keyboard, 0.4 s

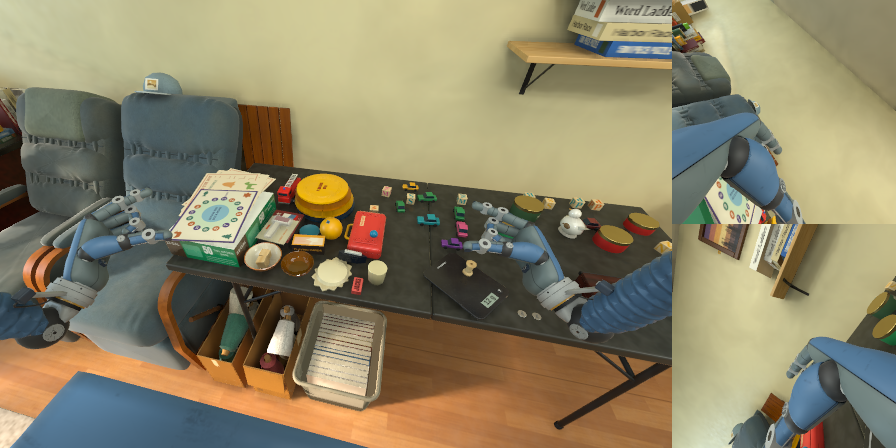R 376 505 573, -90 -14 42, 43 -9 90, 94, tips 27 -8 198, 26 155 200, 11 70 120, -18 64 106. L -472 465 572, 81 -13 57, 58 24 -78, 94, tips 27 8 198, 27 -154 200, 11 -70 120, -19 -64 107. Camera 764, 0 66 75, 100 0 0

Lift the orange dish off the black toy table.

R> d23 f43 k10 e8 l10 x17 thumb 0 4 0 index 0 -16 0 L> d43 f27 w2 k5 q6 j8 x17 thumb 0 -3 0 index 0 16 0
